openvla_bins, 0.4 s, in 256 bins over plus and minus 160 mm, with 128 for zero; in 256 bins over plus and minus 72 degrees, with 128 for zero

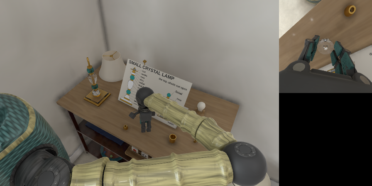R 31 176 1067, 2 70 71, -13 -71 70, 46. Base. Camera 943, -3 -70 -71

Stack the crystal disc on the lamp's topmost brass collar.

86 69 124 128 129 129 81 128 128 128
